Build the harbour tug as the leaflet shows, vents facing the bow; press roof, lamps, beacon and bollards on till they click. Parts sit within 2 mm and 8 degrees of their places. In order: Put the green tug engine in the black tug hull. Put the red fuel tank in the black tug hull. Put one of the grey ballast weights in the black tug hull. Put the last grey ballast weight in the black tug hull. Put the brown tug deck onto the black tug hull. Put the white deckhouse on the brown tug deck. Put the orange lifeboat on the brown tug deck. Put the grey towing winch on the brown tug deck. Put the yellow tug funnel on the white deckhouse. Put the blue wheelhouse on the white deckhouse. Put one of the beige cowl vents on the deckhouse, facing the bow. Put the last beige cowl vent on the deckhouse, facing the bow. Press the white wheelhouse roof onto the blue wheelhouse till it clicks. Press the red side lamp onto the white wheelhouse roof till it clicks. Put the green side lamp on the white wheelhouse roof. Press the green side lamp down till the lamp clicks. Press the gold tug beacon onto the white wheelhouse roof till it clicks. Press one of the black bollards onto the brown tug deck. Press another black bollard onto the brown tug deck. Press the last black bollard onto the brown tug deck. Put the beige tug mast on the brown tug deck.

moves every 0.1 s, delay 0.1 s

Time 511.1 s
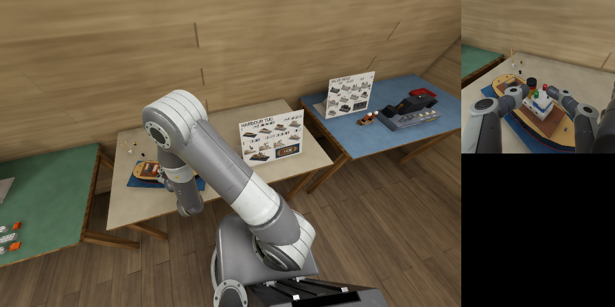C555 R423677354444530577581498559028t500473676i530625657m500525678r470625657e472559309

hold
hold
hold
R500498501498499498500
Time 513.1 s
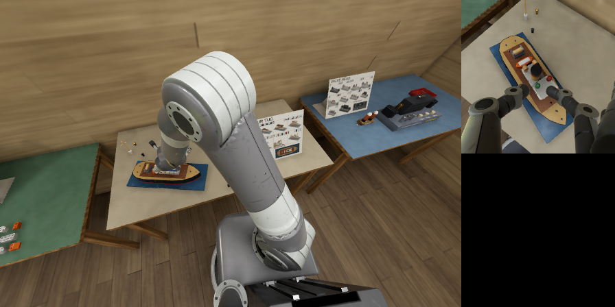C555 R419674359459582539563495577028t500473676i530625657m500525678r470625657e492537296

R496502504491501488500
R496502505492501488500
R497503504492501488500
R497505504493501489500
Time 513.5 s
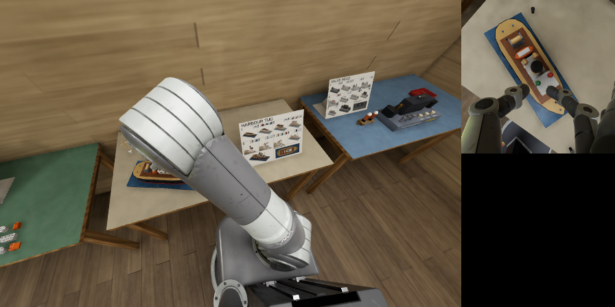C555 R417675361474593527563495578028t500473676i530625657m500525678r470625657e480541288

R497505504493501489500
R497505504493501490500
R497505504493501491500
R498505503494500492500
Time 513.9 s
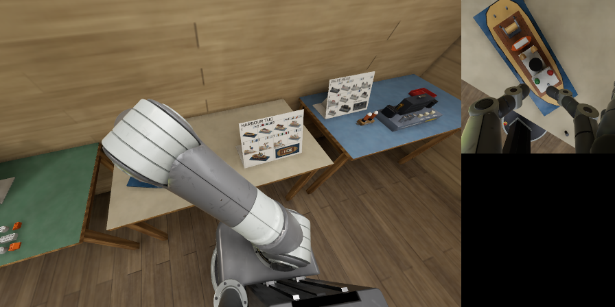C555 R416677362490598517563493577028t500473676i530625657m500525678r470625657e471549289

R497505503494500492500
R498505502495501493500
R498505502496501495500
R499503502498500497500
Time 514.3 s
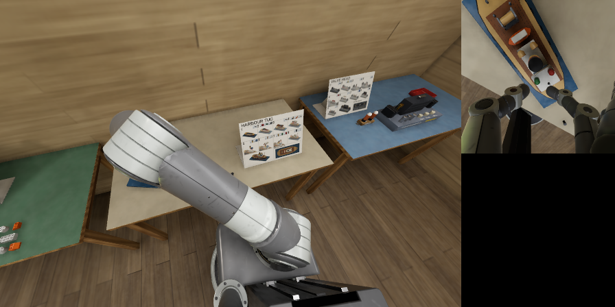C555 R415679363502600508563492578028t500473676i530625657m500525678r470625657e465556292

hold
hold
hold
R500505500t500502499i500499501m500497499
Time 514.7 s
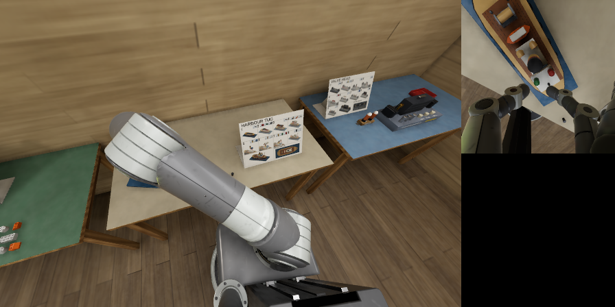C555 R415680364505600507563492578028t500473676i530625657m500525678r470625657e464559294

R500511500499499501500t500506498i500496504m500491497r500496503
R501513500t500502499i500499501m500497499r500500501
R501512500t500505499i500497503m500492498r500496503
R500511500t500499501i500502498m500504502r500502498
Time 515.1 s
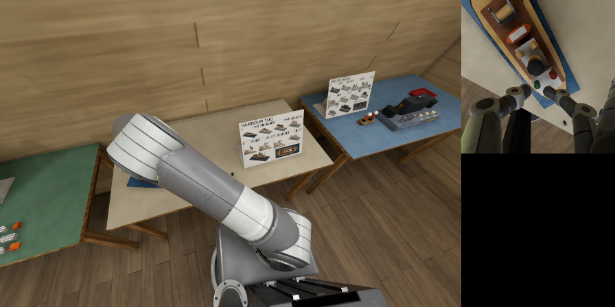C555 R415685363504600506562493578020t500476675i530623659m500519676r470623658e463560295

R500509500
R500507500
R501505500
hold
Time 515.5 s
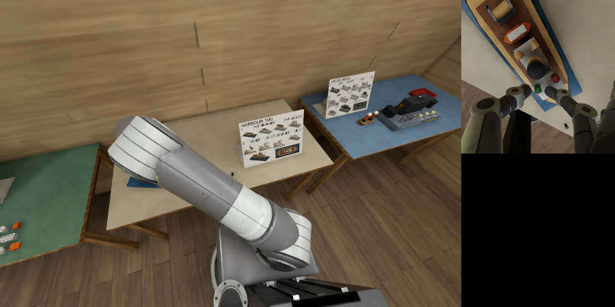C555 R415688363504600506562493578023t500476675i530625657m500522678r470624657e462562296

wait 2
R500499500t500504500m500495500
hold
R500499500t500504500m500495500
Rt500504500m500495500
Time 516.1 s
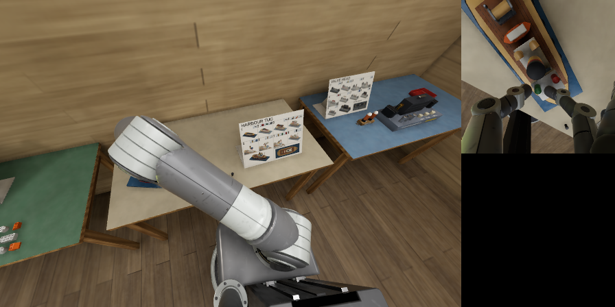C555 R415689364504600506562493578019t500477676i530625657m500520678r470624657e462562296

Rt500504500m500495500
Rt500504500m500495500
Rt500504501m500494500
Rt500502499i500499501m500495498r500500501
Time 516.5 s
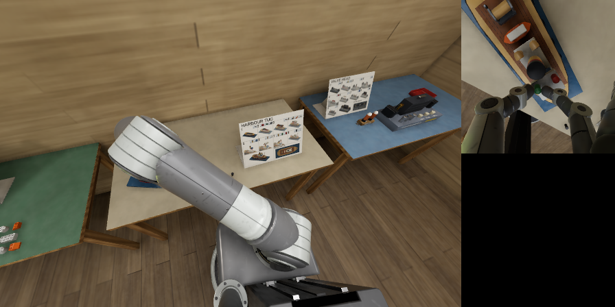C555 R415688363504600506562493578010t500481676i530625657m500515679r470624657e462562296

Rt500507497i500494505m500487494r500498502
Rt500512494i500493506m500479489r500493506
Rt500513494i500493506m500479490r500491508
Rt500514494i500492506m500479490r500491507
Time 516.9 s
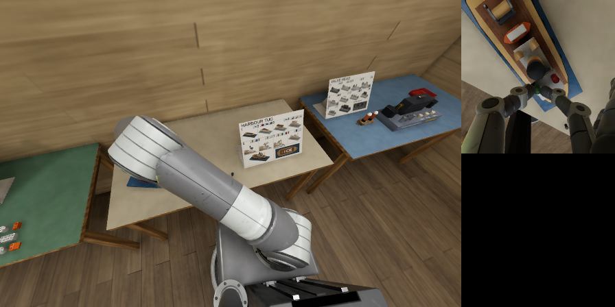C555 R415689363504600506562493578007t500482676i530621660m500513678r470620661e462562296

Ri500492506r500494504
Ri500492506r500495504
R500500500t500514494i500492505m500478489r500495503
R500501500t500515494i500492505m500477489r500494504
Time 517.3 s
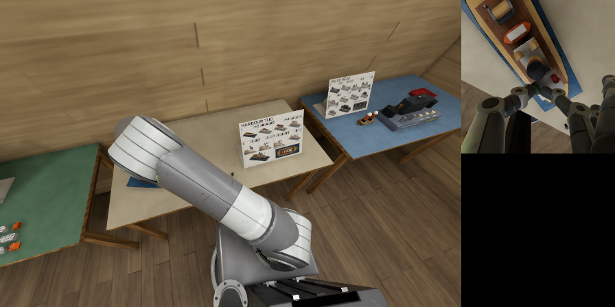C555 R415689363504600506562493578006t500483675i530612667m500513678r470610669e462562296

R500503500i500493504m500476489r500495503
R500505500i500493504r500496502
R500507500
Ri500495502r500497501
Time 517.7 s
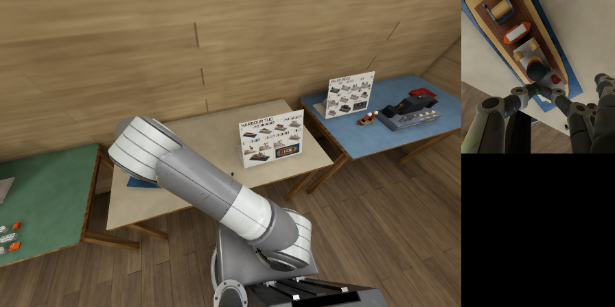C555 R415689364504600506562493578006t500483675i530603673m500513678r470604672e461563296

Rr500496502
R500502500i500497501r500495502
R501499500i500496501r500495502
R500498500
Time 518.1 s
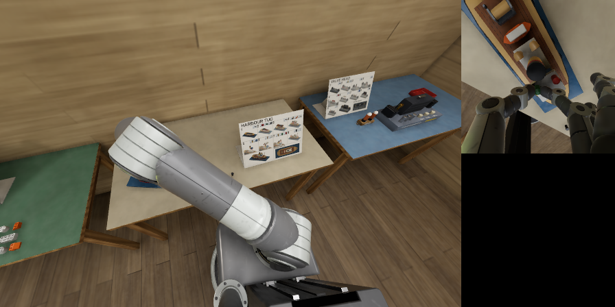C555 R415689364504600506562493578006t500483675i530598675m500513678r470600674e461563296

R500497500i500498501r500497501
R500496500
R500496499
hold
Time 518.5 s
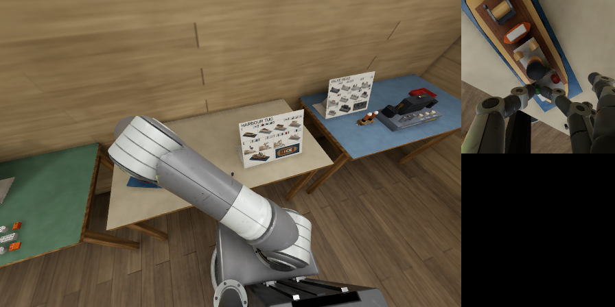C555 R415688364504600506562493578006t500483675i530595676m500513678r470595676e462562296

hold
hold
R501502500t500508497m500488495
R501503500t500500499m500499500
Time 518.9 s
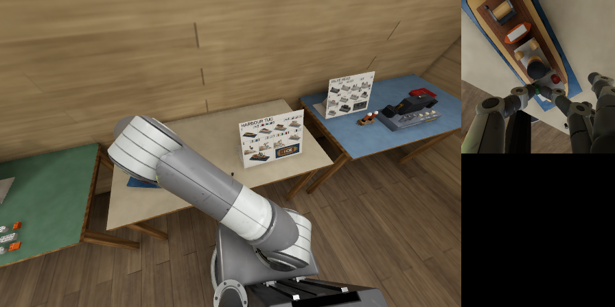C555 R415688363504600506562493578006t500483675i530595676m500513678r470595676e462562296

R500502500t500498500m500501500
Rt500497500m500502500
R500500500t500497500m500503499
Rt500497500m500503500
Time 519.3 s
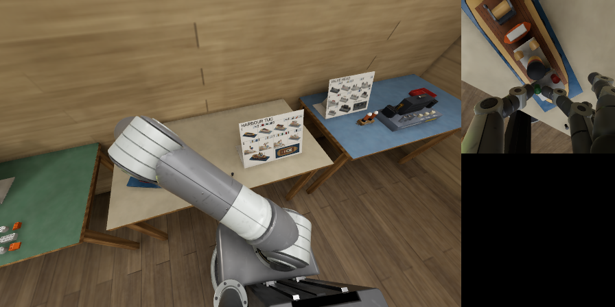C555 R415689363504600506562493578011t500480675i530595676m500515678r470595676e462562296

R500497500m500503500
R500493500t500499500i500515492m500504500r500514493
R501490500i500517491r500517491
R501488500t500499500i500520488r500517490
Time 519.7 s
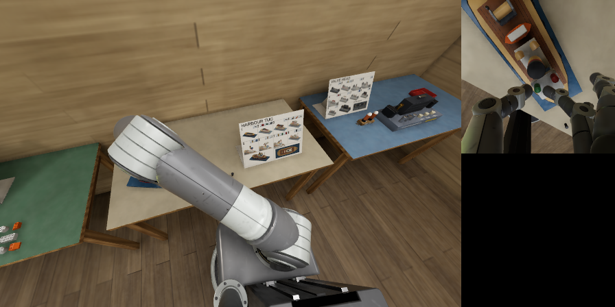C555 R415687363504600506562493578017t500478675i530602673m500519678r470601673e462562296

R500488500i500516489r500516489
R500490500i500513490r500514490
R500494500r500510492
Ri500504496
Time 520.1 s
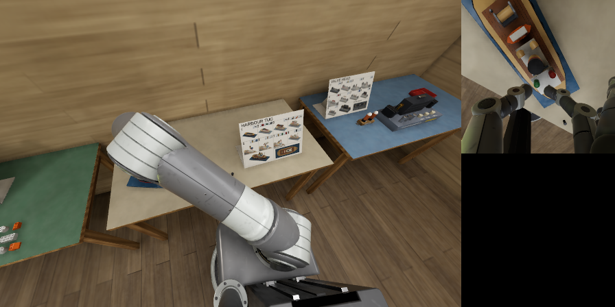C555 R415682363504600506562493578019t500477675i530621660m500521678r470622660e464559295

Ri500502498r500502498
Rr500504496
R501500500i500501499
B500500504
Rr500503497 B500500512
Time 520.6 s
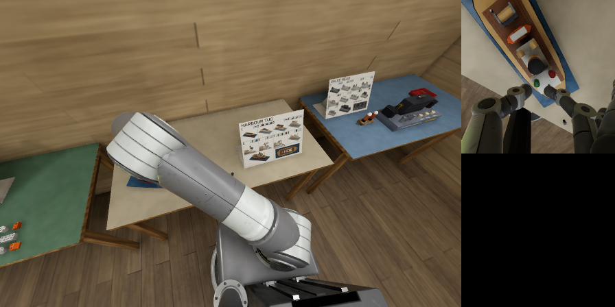C555 R415682363504600506562493578020t500477675i530624657m500521678r470621660e464559295

B500500521
R499500499 B500500529
R499500499r500503497 B500500536
B500500544
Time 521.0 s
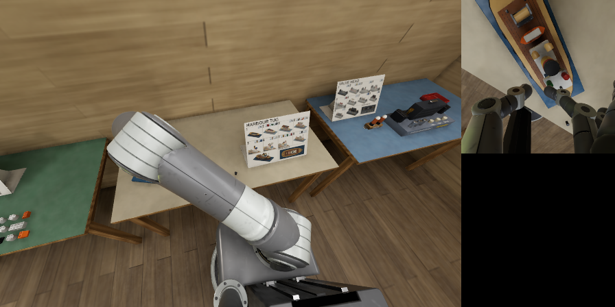C555 R415682363504600506562493578020t500477675i530624657m500521678r470621661e464559295

B500500551
R500500499r500503497 B500500557
B500500563
R500500499r500503497 B500500568
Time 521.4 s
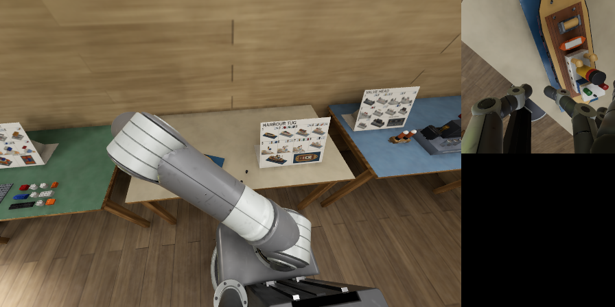C555 R415682363504600506562493578020t500477675i530624657m500521678r470619662e464559295

Rr500503497 B500500572
Rr500503497 B500500576
R500499500r500503497 B500500579
B499500580
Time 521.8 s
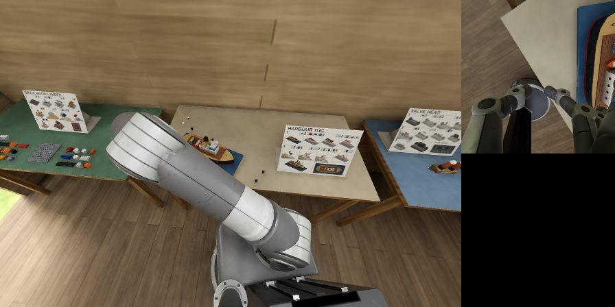C555 R415682363504600506562493578020t500477675i530624657m500521678r470617664e464559294

Rr500505496 B499500581
B500500582
B500500581
Rr500505496 B500500579
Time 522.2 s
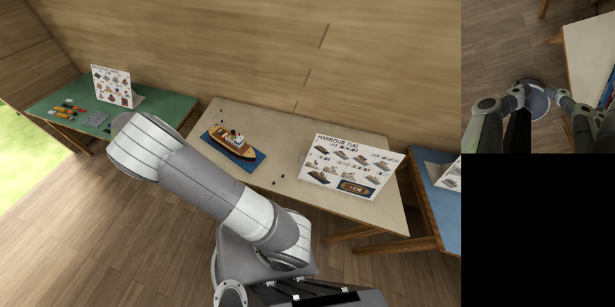C555 R415682363504600506562493578020t500477675i530624657m500521678r470618663e464559295

Rr500505496 B500500576
B500500573
B500500569
Rr500502498 B500500564
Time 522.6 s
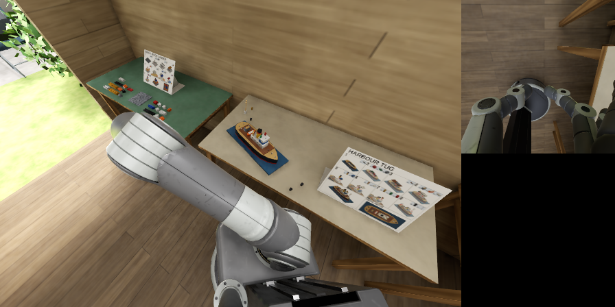C555 R415682363504600506562493578020t500477675i530624657m500521678r470623658e464559294

B500500558
B500500552
R501500501 B500500546
B500500539
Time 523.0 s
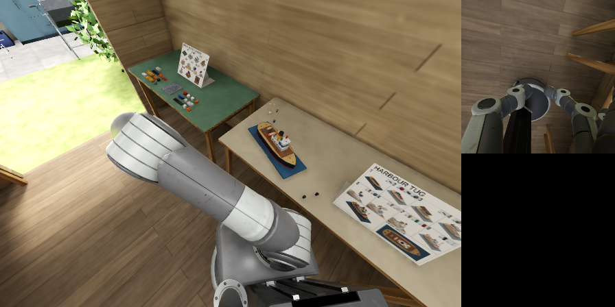C555 R415682363504600506562493578020t500477675i530624657m500521678r470623659e464559294

B499500531
B499500522
R501500500 B500500514
R502500501
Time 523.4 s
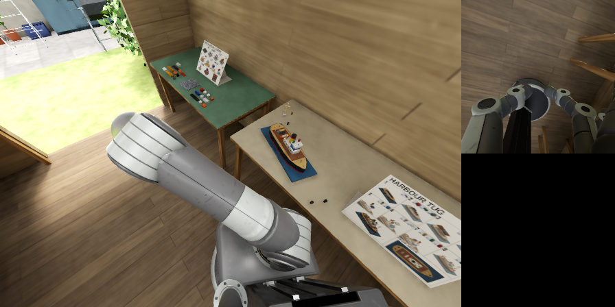C555 R415682363504600506562493578020t500477675i530624657m500521678r470623659e464559295

B505500499
B515500493
B526500488
B536500483
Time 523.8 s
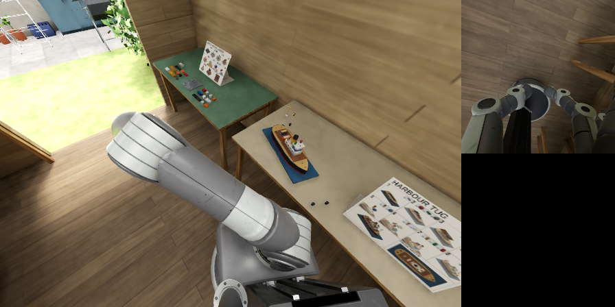C555 R415682364504600506562493578020t500477675i530624657m500521678r470623659e464559296

B545499480
R501500501 B552499476
B558499475
R500500501 B563499474
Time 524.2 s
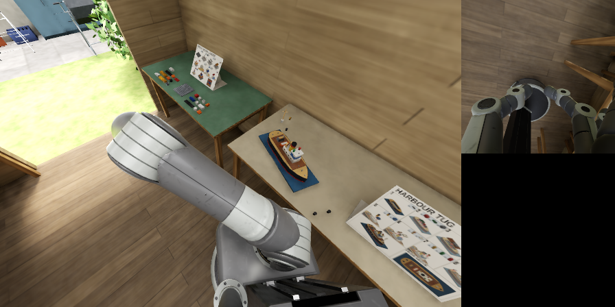C555 R415682364504600506562493578020t500477675i530624657m500521678r470623659e464559295

R500500501 B565498473
B565498472
B564498474
B560499476
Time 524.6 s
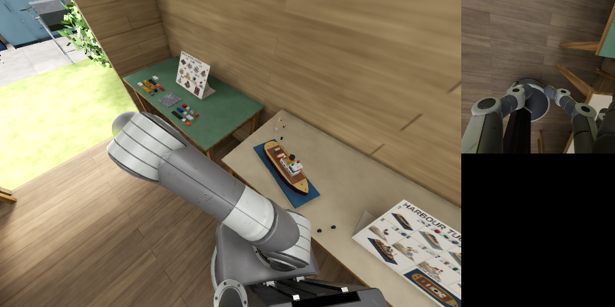C555 R415682364504600506562493578020t500477675i530624657m500521678r470623659e464559295

B553499479
B546499480
B538499484
R500499498 B528500489
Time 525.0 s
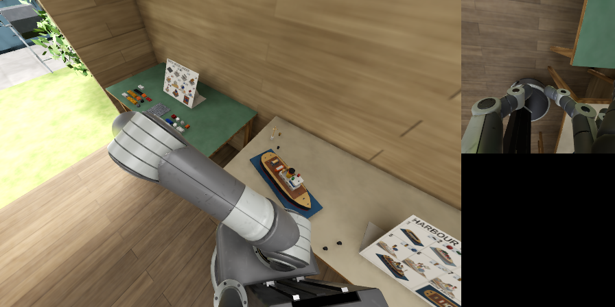C555 R415682364504600506562493578020t500477675i530624657m500521678r470623659e464559295

B517500494
hold
hold
hold
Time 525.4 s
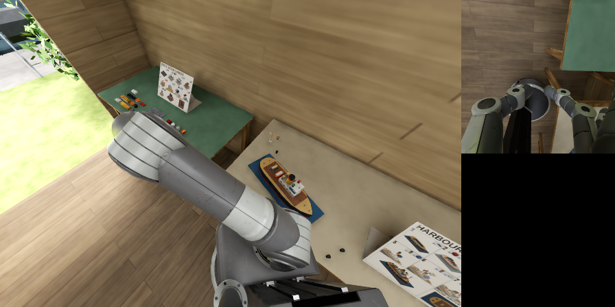C555 R415682363504600505562493578020t500477675i530624657m500521678r470623659e464559294

hold
hold
hold
R501499500t500498500m500502500
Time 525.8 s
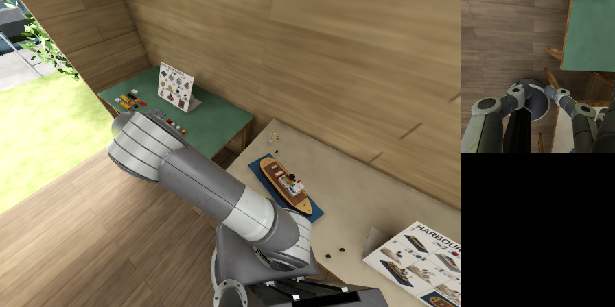C555 R415682363504600506562493578020t500477675i530624657m500521678r470623659e464559294

R506497503t500494500m500506500
R513495506
R523493510
R532492515500499500500
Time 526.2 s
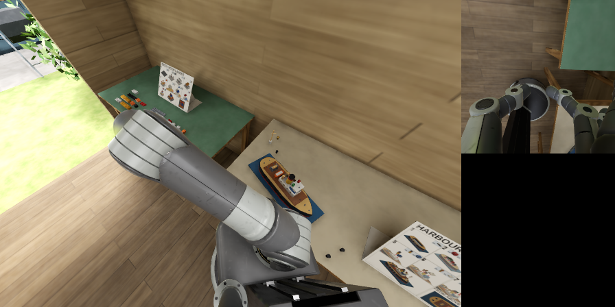C555 R418681365504600506562493578028t500473675i530624657m500525678r470623659e466558295

R541491520500498500500
R549491523500497500500
R554490525500496500500
R555490526500496500500
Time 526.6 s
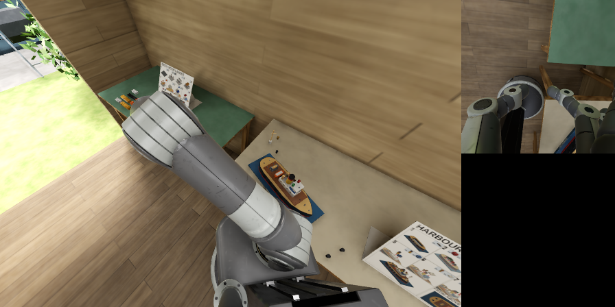C555 R435677373503600506560493580031t500471675i530624657m500526678r470623659e474551299

R555491526500496499500
R556492526499496499500
R555492526500495500500
R555492526500494500500
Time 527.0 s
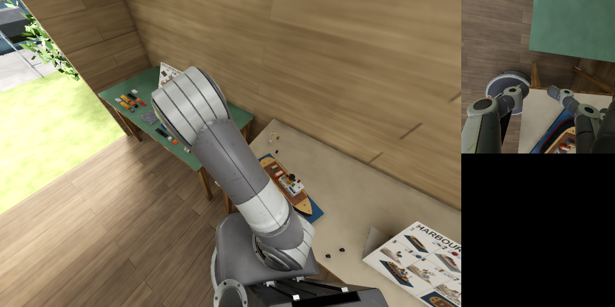C555 R460673384503600506554493584031t500471675i530624657m500526678r470623659e486545306

R555492526500494499500
R555492526500495499500
R555492526500494500500
R556492526500494500500
